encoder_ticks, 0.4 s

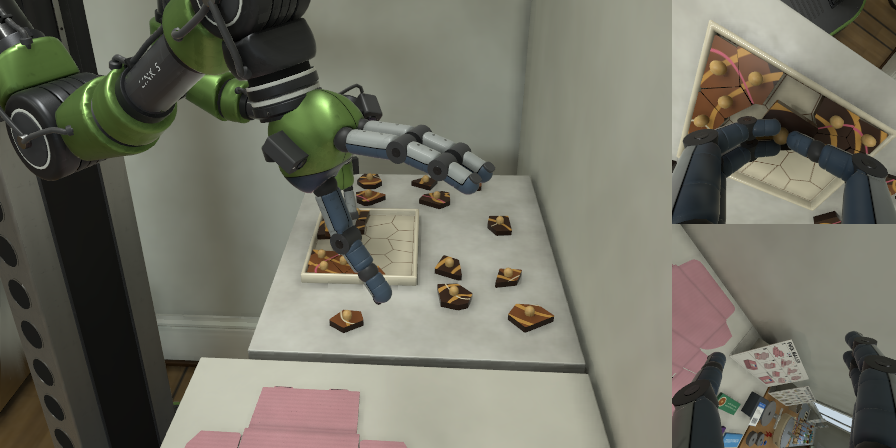R joints 1 34 92 0 -108 -1, 774 -233 418, 85 -1 -53, 53 1 85, 126, tips 0 -75 146, 12 74 147, -12 74 147. L joints 7 -14 99 -29 -111 -50, 317 297 55, 3 -2 -100, -78 62 -3, 5, tips 0 11 128, 12 -12 130, -12 -10 130. Torso joints 796. Base. Camera 1006 -660 687, -52 71 -47, 82 57 -4
2060,2434,3095,2044,821,2037,126,0,-75,146,12,74,147,-12,74,147,2132,1891,3179,1724,782,1478,5,0,11,128,12,-12,130,-12,-10,130,796,0,0,2048

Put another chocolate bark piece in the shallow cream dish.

2060,2434,3093,2044,822,2037,126,0,-75,146,12,74,147,-12,74,147,2125,1865,3183,1760,773,1548,0,0,9,127,12,-8,129,-12,-8,129,796,0,0,2048
